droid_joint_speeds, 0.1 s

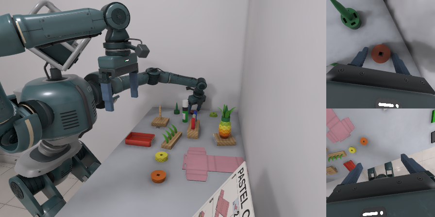R joints 147 24 -115 85 -40 98 -126, 403 -107 358, 0 0 -100, 0 -100 0, 110. L joints 100 68 -122 45 91 -86 121, 378 702 25, -27 21 -94, 58 81 2, 69. Torso joints 255. Base. Camera 730 -563 535, -39 85 -35, 92 40 -3

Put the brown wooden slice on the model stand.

[0.00, 0.00, 0.00, 0.00, 0.00, 0.00, 0.00, 0.00, -0.03, -0.03, 0.01, -0.03, 0.02, 0.01, -0.01, 0.37, 0.000, 0.000, 0.000, 0.00]
